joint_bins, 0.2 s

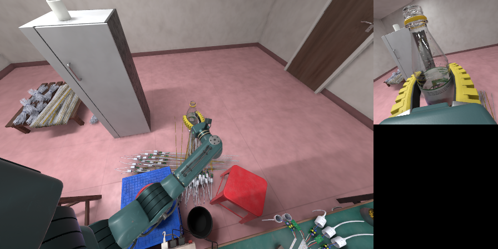R joints -52 -3 57 44 87 -72 98, 148 537 967, -55 84 -1, 84 55 0, 54. Torso joints 287. Base. Head 98 52. Camera 190 74 1478, -8 61 -79, 99 13 0

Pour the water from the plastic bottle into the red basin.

128 127 128 128 128 128 128 123 128 128 128 128 128 128
